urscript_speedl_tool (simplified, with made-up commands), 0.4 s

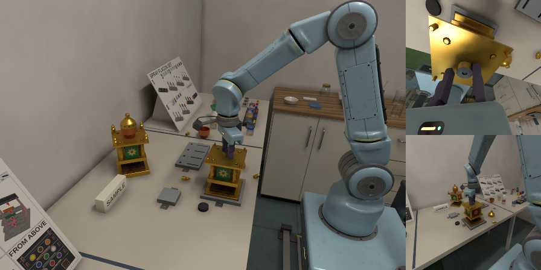R 87 436 746, 1 100 -2, -31 2 95, 36. Base. Camera 590, 2 46 89, 100 -3 0

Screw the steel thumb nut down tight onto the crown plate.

speedl(in_tool([0.031, -0.013, 0.001, -0.01, -0.03, -2.08]), a=5)
rq_move(127)
set_base([0.000, 0.000, 0.000])
